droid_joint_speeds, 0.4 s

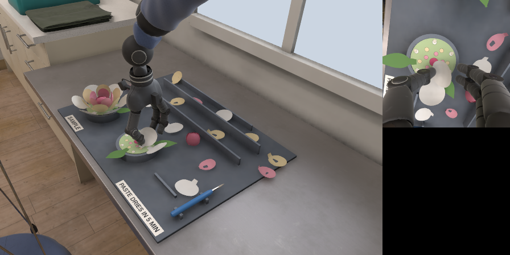R joints 71 70 -118 123 -49 -33 138, 439 -414 62, 7 0 -100, 99 -7 7, 46, tips 0 -35 177, 15 34 178, -15 33 178. Torso joints 923. Base. Camera -132 -900 634, 69 41 -60, 53 -85 3

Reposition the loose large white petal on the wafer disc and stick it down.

[0.00, 0.00, 0.00, 0.00, 0.00, 0.00, 0.00, 0.70, 0.000, 0.002, -0.004, 0.000, 0.000, 0.000, 0.000, 0.000, 0.000, 0.000, 0.000, 0.000, 0.000]
